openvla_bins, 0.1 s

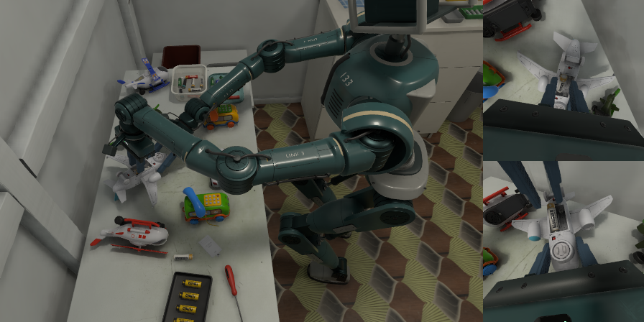R -265 8 1035, -63 78 6, -71 -60 36, 46. L -298 11 955, -17 65 74, -72 -60 36, 24. Base. Camera 1614, 0 -62 -79

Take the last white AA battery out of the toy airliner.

128 128 128 128 128 128 85 128 129 129 128 128 128 56 128 128 128
